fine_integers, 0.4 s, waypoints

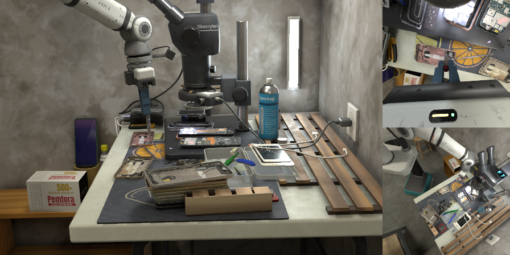R 67 726 99, 4 4 -100, 91 -41 2, 10. Camera 1230 -196 450, -70 66 -27, 69 72 -4
6672,72633,9864,-26285,-16937,-947,971

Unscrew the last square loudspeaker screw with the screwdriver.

6747,72489,9649,-16216,-27011,-988,59
